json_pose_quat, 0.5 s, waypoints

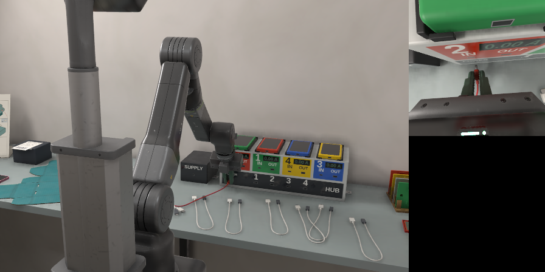R 652 -61 43, 43 0 -90, 0 -100 0, 10. Base. Camera -848 -440 641, 92 29 -27, 31 -95 1
{"arm": {"position": [0.652, -0.061, 0.043], "rotation": [0.002, -0.976, 0.000, -0.218], "gripper": 0.010}, "base": [0.000, 0.000, 0.000]}

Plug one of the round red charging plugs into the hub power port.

{"arm": {"position": [0.678, -0.061, 0.044], "rotation": [-0.001, -0.977, -0.001, -0.214], "gripper": 0.000}}
